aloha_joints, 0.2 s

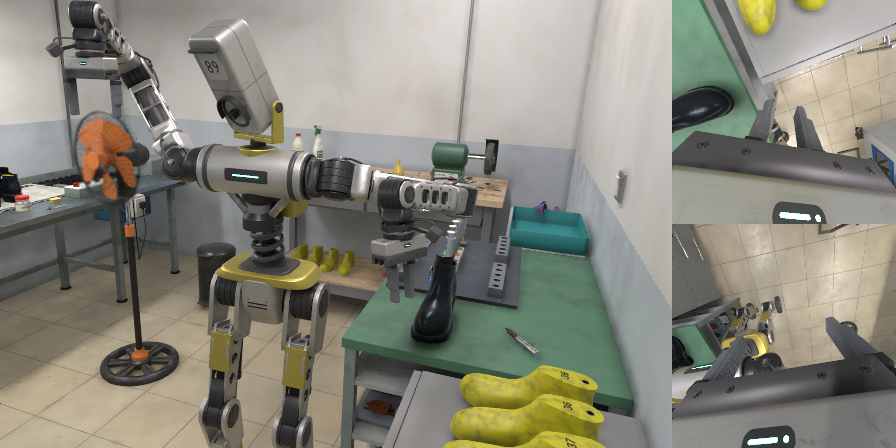R joints 16 143 19 96 -29 111 -160, 251 -316 516, 0 0 -100, 0 -100 0, 110. L joints 114 106 -104 131 -98 101 78, 273 439 189, 7 14 -99, 81 -59 -2, 30. Torso joints 474. Base. Camera 1253 594 624, -92 -28 -28, -31 95 4
[1.997, 1.851, -1.817, 2.282, -1.716, 1.763, 1.353, 0.28, 0.281, 2.496, 0.324, 1.680, -0.514, 1.939, -2.792, 1.00, 0.474, 0.000, 0.000, 0.000]

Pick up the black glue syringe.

[1.979, 1.912, -1.796, 2.271, -1.744, 1.780, 1.444, 0.28, 0.281, 2.496, 0.325, 1.680, -0.515, 1.939, -2.793, 1.00, 0.474, 0.000, 0.000, 0.000]
